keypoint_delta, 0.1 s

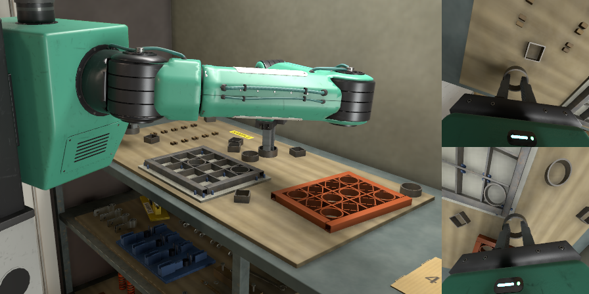R 134 466 1331, 0 100 0, 36 0 93, 24. L -291 491 1605, 0 100 1, 81 0 -59, 24. Base. Camera 1422, 0 33 94, 100 -1 0

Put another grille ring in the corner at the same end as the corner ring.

R452502475497499495500500504 L500500500504499498497499503 B500500500
